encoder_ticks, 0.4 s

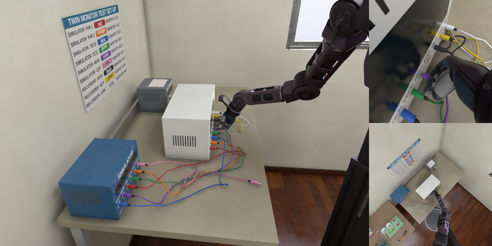R joints -18 27 45 62 36 -44 79, 220 -584 41, 66 14 -74, -39 -78 -50, 1, tips 15 29 89, 15 48 91, 6 38 53, -8 36 47, -18 35 42. Torso joints 889. Base. Camera 716 310 666, -30 -81 -49, -93 37 -4
1845,2358,2557,2756,2455,1543,2949,1,15,29,89,15,48,91,6,38,53,-8,36,47,-18,35,42,889,0,0,2048

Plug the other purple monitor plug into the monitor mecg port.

1900,2439,2587,2552,2748,1472,2731,0,17,46,79,20,30,78,6,38,52,-9,36,47,-18,35,43,889,0,0,2048
